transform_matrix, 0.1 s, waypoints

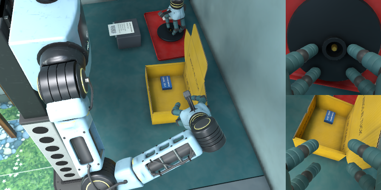R 409 -195 231, 4 77 -64, 95 18 26, 37, tips 19 -26 131, 19 26 131, -19 26 131, -19 -26 131. L 506 372 33, 0 0 -100, -29 96 0, 37, tips 19 25 131, 19 -28 131, -19 -26 131, -19 26 131. Base. Camera 195 -658 1022, 8 55 -83, 99 -16 -1
right matrix: -0.316 0.948 0.036 0.409 0.618 0.177 0.766 -0.195 0.720 0.264 -0.642 0.231; gripper: 0.037; thumb: 0.019 -0.026 0.131; index: 0.019 0.026 0.131; middle: -0.019 0.026 0.131; ring: -0.019 -0.026 0.131
left matrix: -0.957 -0.291 0.003 0.506 -0.291 0.957 -0.002 0.372 -0.002 -0.003 -1.000 0.033; gripper: 0.037; thumb: 0.019 0.025 0.131; index: 0.019 -0.028 0.131; middle: -0.019 -0.026 0.131; ring: -0.019 0.026 0.131
base: 0.000 0.000 0.000

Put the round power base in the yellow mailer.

right matrix: -0.319 0.947 0.035 0.410 0.619 0.181 0.764 -0.195 0.717 0.265 -0.644 0.231; thumb: 0.019 -0.027 0.131; index: 0.019 0.027 0.131; middle: -0.019 0.027 0.131; ring: -0.019 -0.027 0.131
left matrix: -0.957 -0.290 -0.005 0.506 -0.290 0.957 -0.002 0.373 0.005 0.000 -1.000 0.032; gripper: 0.024; thumb: 0.019 0.019 0.131; index: 0.019 -0.022 0.131; middle: -0.019 -0.020 0.131; ring: -0.019 0.020 0.131
